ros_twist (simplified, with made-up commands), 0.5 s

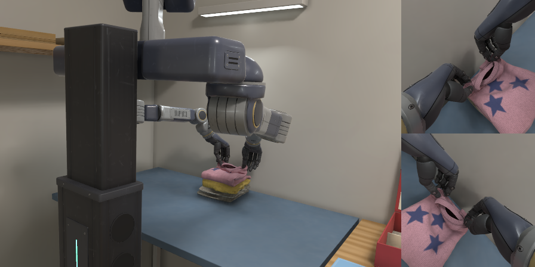R 684 110 121, -11 14 -98, 93 37 -5, 0, tips 17 49 121, 16 61 126, 4 55 124, -13 51 121, -28 53 109. L 676 223 122, -11 -14 -98, -94 33 6, 0, tips 18 -46 121, 21 -61 126, 4 -59 125, -12 -54 122, -27 -55 109. Base. Camera -547 -612 484, 78 61 -16, 62 -78 4

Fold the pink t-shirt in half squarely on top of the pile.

right_twist: {linear: {x: -0.003, y: -0.002, z: 0.002}, angular: {x: 0.00, y: 0.00, z: 0.00}}
right_gripper: {position: 0.000}
right_thumb: {thumb_x: 0.000, thumb_y: 0.000, thumb_z: 0.000}
right_index: {index_x: 0.000, index_y: 0.000, index_z: 0.000}
right_middle: {middle_x: 0.000, middle_y: 0.000, middle_z: 0.000}
right_ring: {ring_x: 0.000, ring_y: 0.000, ring_z: 0.000}
right_little: {little_x: 0.000, little_y: 0.000, little_z: 0.000}
left_twist: {linear: {x: 0.000, y: 0.000, z: 0.000}, angular: {x: 0.00, y: 0.00, z: 0.00}}
left_gripper: {position: 0.000}
left_thumb: {thumb_x: 0.000, thumb_y: 0.000, thumb_z: 0.000}
left_index: {index_x: 0.000, index_y: 0.000, index_z: 0.000}
left_middle: {middle_x: 0.000, middle_y: 0.000, middle_z: 0.000}
left_ring: {ring_x: 0.000, ring_y: 0.000, ring_z: 0.000}
left_little: {little_x: 0.000, little_y: 0.000, little_z: 0.000}
cmd_vel: {linear: {x: 0.000, y: 0.000}, angular: {z: 0.000}}
